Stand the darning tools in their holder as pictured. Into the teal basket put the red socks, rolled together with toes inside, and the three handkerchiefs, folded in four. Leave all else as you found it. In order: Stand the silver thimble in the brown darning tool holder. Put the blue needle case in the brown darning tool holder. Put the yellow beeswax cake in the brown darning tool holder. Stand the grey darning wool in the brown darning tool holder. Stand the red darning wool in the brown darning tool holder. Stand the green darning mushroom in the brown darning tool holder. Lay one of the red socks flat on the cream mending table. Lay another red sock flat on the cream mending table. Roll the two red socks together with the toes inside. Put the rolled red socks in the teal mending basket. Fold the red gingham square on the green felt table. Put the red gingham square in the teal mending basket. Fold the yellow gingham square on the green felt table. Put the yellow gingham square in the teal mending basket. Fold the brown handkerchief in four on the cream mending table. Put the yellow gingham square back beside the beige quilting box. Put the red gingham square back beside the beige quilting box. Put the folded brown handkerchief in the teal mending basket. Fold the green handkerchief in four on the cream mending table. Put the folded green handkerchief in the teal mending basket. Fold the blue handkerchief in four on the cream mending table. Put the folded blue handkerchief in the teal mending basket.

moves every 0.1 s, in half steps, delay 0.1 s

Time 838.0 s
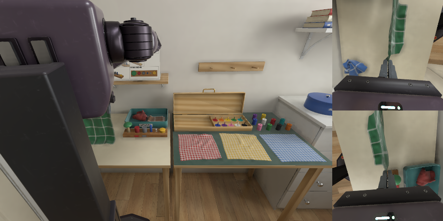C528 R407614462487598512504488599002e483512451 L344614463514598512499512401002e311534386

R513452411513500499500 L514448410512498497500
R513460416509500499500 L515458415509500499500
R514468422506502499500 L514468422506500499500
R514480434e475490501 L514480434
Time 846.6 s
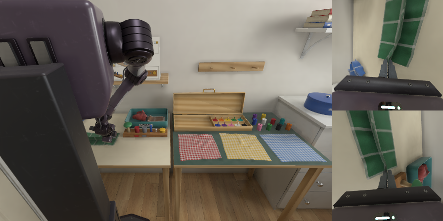C528 R409658457493574567512434574002e464547437 L346658460514574566505566425002e314553365

R502522487 L504522486507498500500
R503510494 L502510492
hold
hold
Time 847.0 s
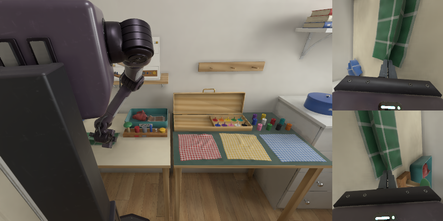C528 R409664455494570571513430570002e461552432 L346664458513570570506570429002e317557364

R502498499502500499500 L502498499
R502498499
hold
hold
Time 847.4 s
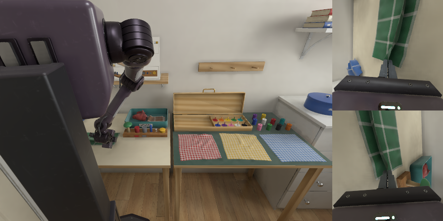C528 R409664455494570571512430570002e460552432 L346664458513570570506570429002e317557364

hold
hold
L503498498
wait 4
R503500501 L500500500
R503500505 L501500502
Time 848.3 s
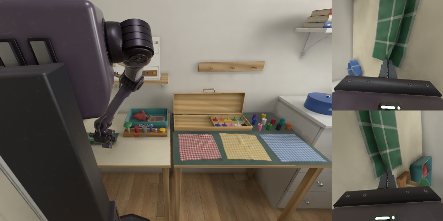C528 R409664455494570571512430570002e460552432 L346664457513570570506570429002e317557364

R501500506500498500500 L502498503
R501500506 L502498503500498500500
R501498506501498502500 L502500503
R503498505
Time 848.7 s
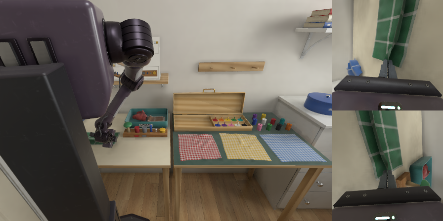C528 R409664456493570571512430570002e460552432 L346664458513570570507570429002e317557364

L503498501
R503500501
hold
hold
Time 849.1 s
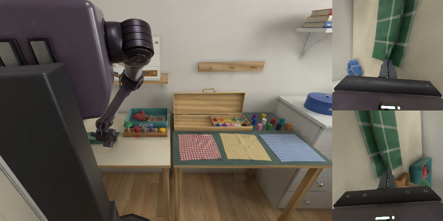C528 R409664457492570571512430570002e460551433 L346664459513570570507570429002e318557365

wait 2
R502496492 L502496492
R503496485 L503496485500498500500
R502496480 L500496481
R500498481 L500496481
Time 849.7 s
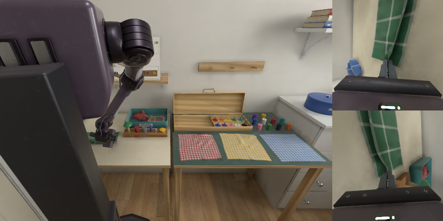C528 R409664456492570571512430570002e460552432 L346664457512570570507570429002e317557364

R503498489 L502496487
R502494496 L501494495
R502486503497500499500 L501486502
R501478506496498500500 L502478508497502499500
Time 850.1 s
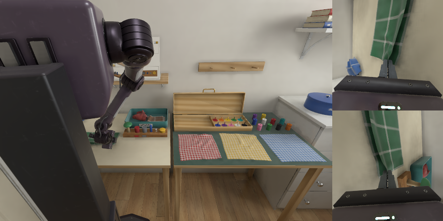C528 R409663453492570571512430570002e461552432 L346663455512570570508570429002e316556362

R503470512493498500500 L503468512491502501500
R503462517488498500500 L504460519487502501500
R503454524479498501500 L503452524482502501500
R503448528475498501500 L503448528475504501500
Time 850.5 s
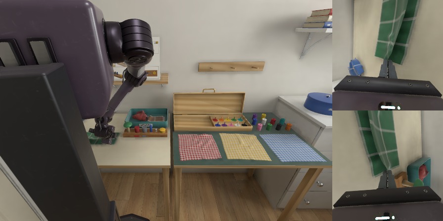C528 R409657456492574567511434574002e465547437 L346657458513574566507566425002e313552363

R503446533473496502500 L502448531472504500500e490466546
R502448536473496502500 L504446535472504500500
R501452541470496501500 L505450539470504501500
R501456546469496499500 L503454545469504502500
